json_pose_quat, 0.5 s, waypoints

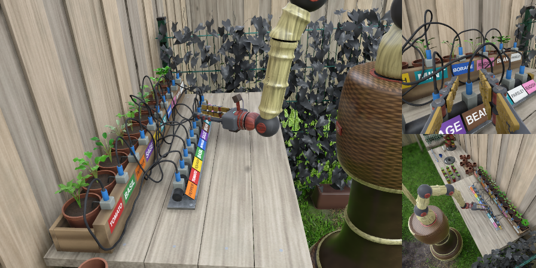R 680 -103 90, 84 -54 -5, -54 -84 2, 40. Base. Camera 524 1026 579, 13 -88 -45, -99 -11 -7
{"arm": {"position": [0.680, -0.103, 0.090], "rotation": [0.198, 0.699, -0.196, 0.658], "gripper": 0.040}, "base": [0.000, 0.000, 0.000]}

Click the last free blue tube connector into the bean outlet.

{"arm": {"position": [0.622, -0.066, 0.198], "rotation": [0.180, 0.752, -0.215, 0.597]}}
